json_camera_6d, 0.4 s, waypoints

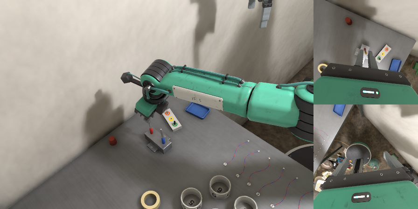R 325 -293 923, 11 67 73, -7 -73 68, 110. L -24 38 915, -13 53 84, 59 -64 49, 15. Camera 818, -11 -67 -73
{"right": {"position": [0.325, -0.293, 0.923], "rotation": [-0.991, 0.130, 0.035, -0.073, -0.731, 0.678], "gripper": 0.110}, "left": {"position": [-0.024, 0.038, 0.915], "rotation": [-0.796, -0.561, 0.228, 0.592, -0.640, 0.490], "gripper": 0.015}}

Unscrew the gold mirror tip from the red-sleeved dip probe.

{"right": {"position": [0.325, -0.293, 0.923], "rotation": [-0.991, 0.131, 0.035, -0.073, -0.731, 0.678], "gripper": 0.110}, "left": {"position": [-0.026, 0.040, 0.915], "rotation": [-0.469, -0.794, 0.388, 0.883, -0.406, 0.238], "gripper": 0.015}}
